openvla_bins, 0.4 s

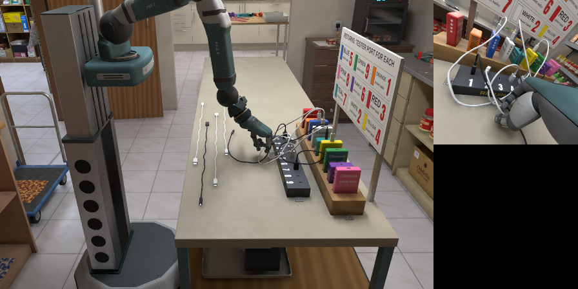R 167 16 1308, 13 79 60, 83 24 -50, 6, tips 15 31 124, 15 62 125, 6 44 74. Base. Camera 639, -1 -89 -45

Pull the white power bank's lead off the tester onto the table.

128 129 128 128 128 128 5 128 132 128 129 124 128 128 128 128 128 128 128
